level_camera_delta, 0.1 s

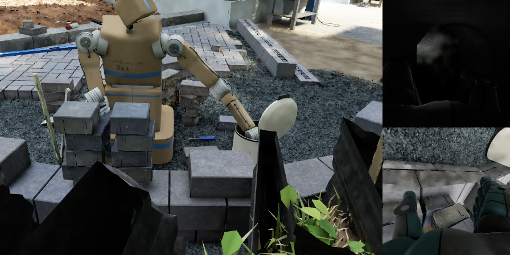R -283 859 1397, 53 84 -16, 84 -47 28, 156, tips 0 -96 181, 43 93 184, 14 93 184, -14 93 184, -43 93 184. L 416 1136 1631, 11 97 21, -3 22 -98, 54, tips 0 38 180, 43 -42 183, 14 -42 183, -14 -42 183, -43 -42 183. Camera 1218, 2 47 88, 100 -5 0

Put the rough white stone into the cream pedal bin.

R500500500t500500500i500500500m500500500r500500500l500500500 L499496499501500500499t500501500i500499500m500499500r500499500l500499500
